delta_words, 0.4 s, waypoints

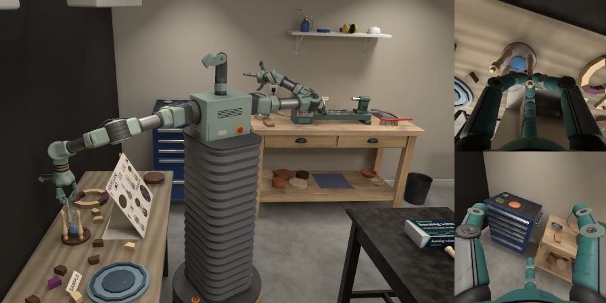R 202 427 2426, -38 19 91, 90 29 32, 142, tips 0 -82 147, 71 41 147, -71 41 147. L -696 838 1459, 0 100 -1, -76 1 65, 9, tips 0 12 145, 11 -7 145, -11 -6 145. Base. Camera 1014, 1 37 93, 100 -4 0

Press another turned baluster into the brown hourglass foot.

R right 0 L left 2 down 16 open 5t500479487i473514480m526515480 B500500500
